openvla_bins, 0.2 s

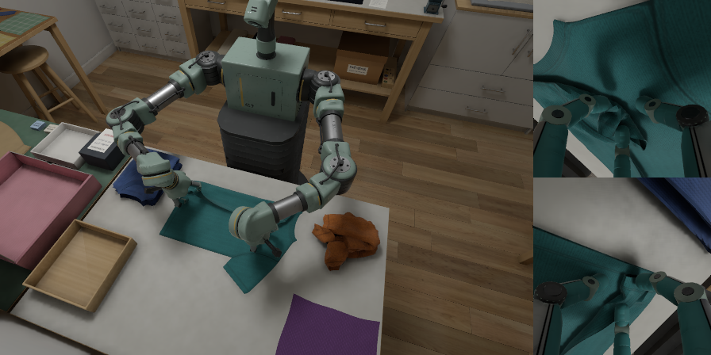R -283 53 997, 11 28 95, 28 -93 24, 36, tips 0 -26 146, 23 13 146, -23 13 146. L -20 182 898, 10 29 95, -28 93 -25, 35, tips 0 26 147, 22 -13 147, -23 -13 147. Base. Camera 863, 0 -59 -81

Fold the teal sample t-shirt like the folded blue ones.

127 128 123 123 127 129 65 128 128 128 128 128 128 128 128 128 127 128 122 123 127 129 66 128 129 128 129 127 128 128 128 128 128 128 128
